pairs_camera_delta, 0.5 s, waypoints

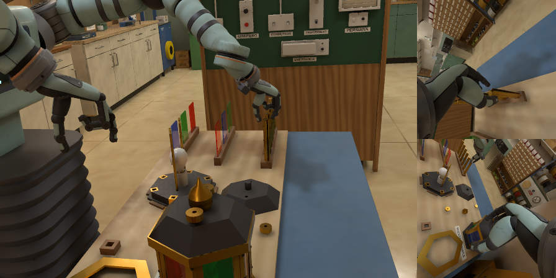R -182 2 609, 8 93 35, 91 -21 35, 40, tips 13 3 104, 13 75 105, 5 37 62. L 154 -59 1062, 1 85 53, -95 18 -27, 15, tips 13 -20 104, 13 -59 105, 5 -36 62. Base. Camera 491, -8 -93 -35

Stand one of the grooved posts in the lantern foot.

R: position x=+0 y=+0 z=+0 grip=+1 thumb thumb_x=+0 thumb_y=+0 thumb_z=+1 index index_x=+0 index_y=+0 index_z=+0 middle middle_x=+0 middle_y=+0 middle_z=+0 | L: position x=+2 y=+19 z=+7 rotation rx=+0.0 ry=+0.1 rz=-0.1 thumb thumb_x=+0 thumb_y=+0 thumb_z=+0 index index_x=+0 index_y=+0 index_z=+0 middle middle_x=+0 middle_y=+0 middle_z=+0 | base forward=+0 left=+0 turn_left=+0.0
